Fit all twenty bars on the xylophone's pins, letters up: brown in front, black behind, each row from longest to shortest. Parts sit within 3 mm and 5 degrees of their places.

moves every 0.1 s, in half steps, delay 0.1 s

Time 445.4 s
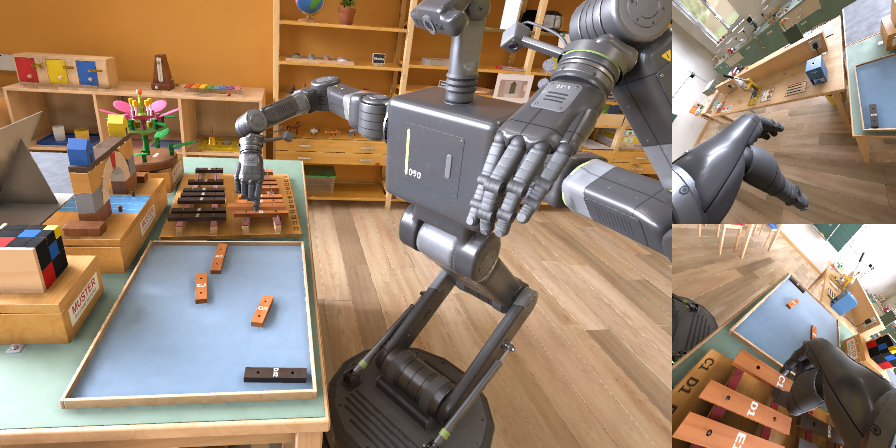C526 R455621529499600499515499401010t515529624i516564626m507544567r490541560l479540555e499555607 L550542364500600500577500564096t515512623i521394624m504394625r487393622l472396602e620551366

R508518506501496498500
hold
hold
hold
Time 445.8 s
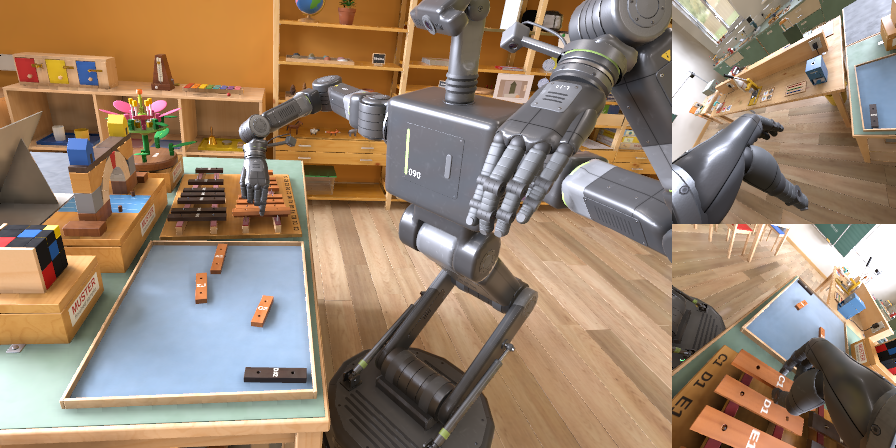C526 R456623529500600500517500401010t515529624i516564626m507544567r490541560l479540555e499555607 L550542364500600500577500564096t515512623i521394624m504394625r487393622l472396602e620551366

hold
hold
R499500497t502505499
R500500496
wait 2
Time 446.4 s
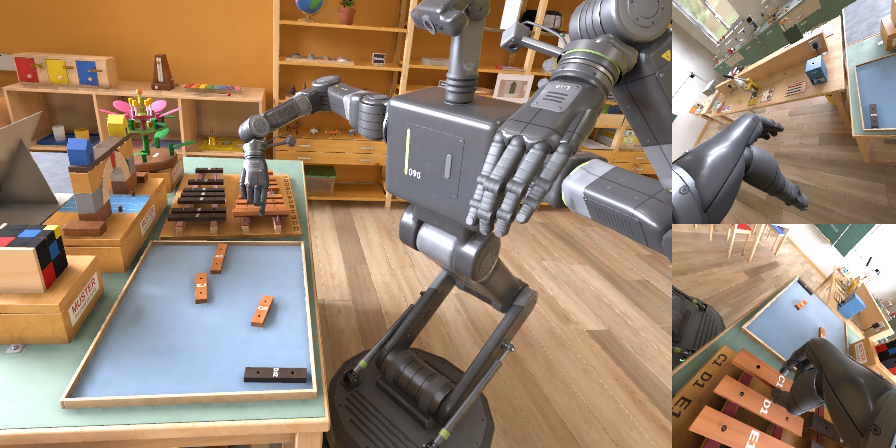C526 R456623529500600500517500401010t516528624i516564625m507544567r490541560l479540555e499555607 L550542364500600500577500564096t515512623i521394624m504394625r487393622l472396602e620551366

hold
R500500500500498500500
R500504500500496500500
R500506500
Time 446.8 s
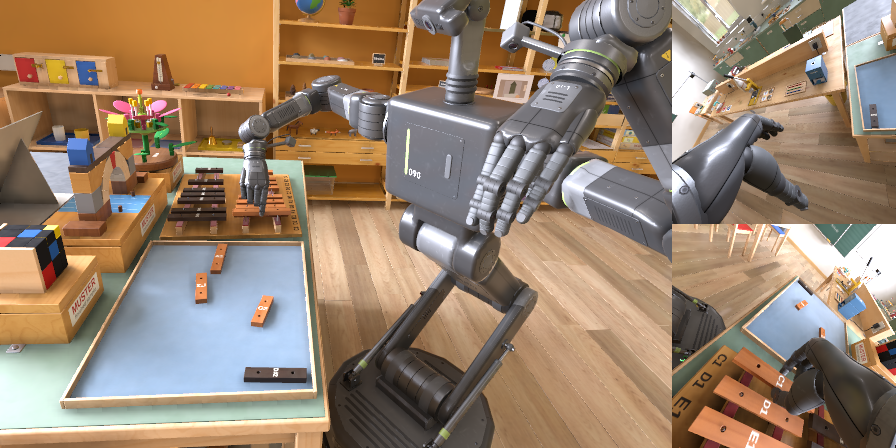C526 R456624529500600500518500402010t516528624i516564625m507544567r490541560l479540555e498555607 L550542364500600500577500564096t515512623i521394624m504394625r487393622l472396602e620551366

R501510498
R501512498t499505499
R500514500
R498508499
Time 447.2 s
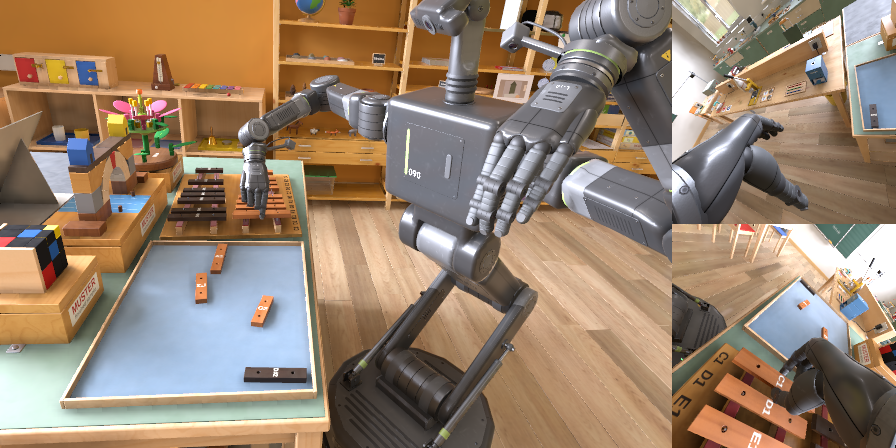C526 R456626529500600500519500402010t516528624i516564625m507544567r490541560l479540555e498555607 L550542364500600500577500564096t515512623i521394624m504394625r487393622l472396602e620551366

hold
hold
hold
R502508501t500503500i500498500
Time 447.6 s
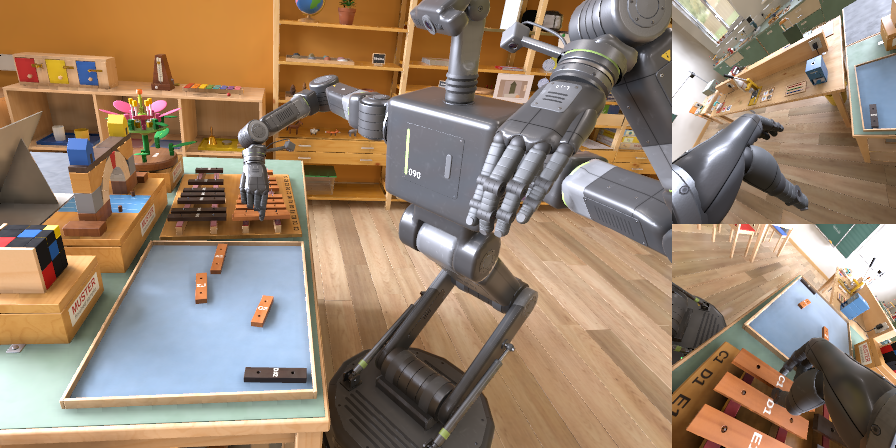C526 R456627529500600500519500402010t515528624i516564626m507544567r490541560l479540555e497555607 L550542364500600500577500564096t515512623i521394624m504394625r487393622l472396602e620551366

R502516501t501500500i500499500
R500514500t500499500i500501500
Rt500498500i500501500
Rt500497500i500502500
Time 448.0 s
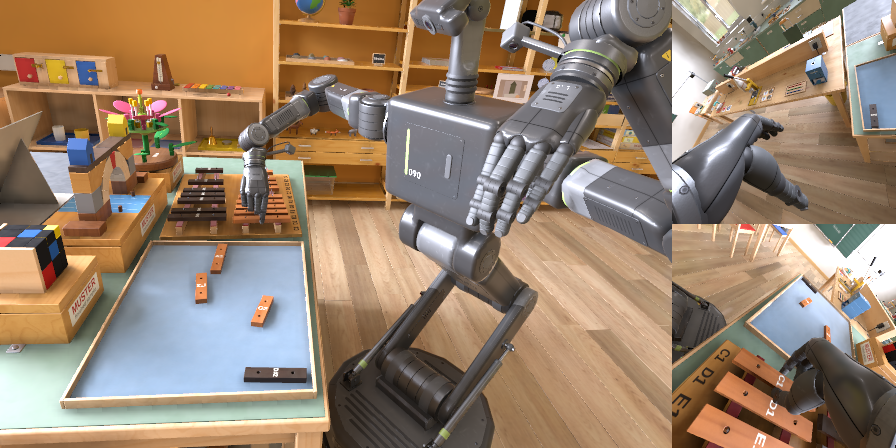C526 R456629529500600500518500402011t516528624i515566626m507544567r490541560l479540555e497555606 L550542364500600500577500564096t515512623i521394624m504394625r487393622l472396602e620551366

R500498500t499496500i500502500
R500488500t499495500i500502499
R499472497t499494500
R498450481i500501500
R497436461500502500500t500498500i500501500m500500502r500500502l500500501
